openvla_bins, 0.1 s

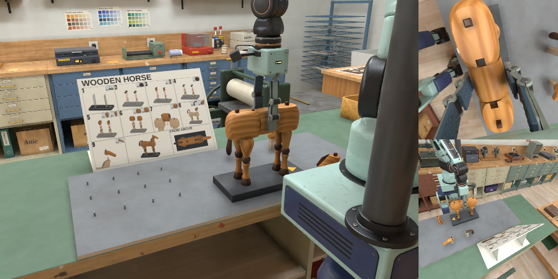R 146 -54 901, 2 93 37, -41 -33 85, 54. Base. Camera 479, -2 -93 -37

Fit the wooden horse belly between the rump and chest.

128 128 128 128 128 128 130 128 128 128
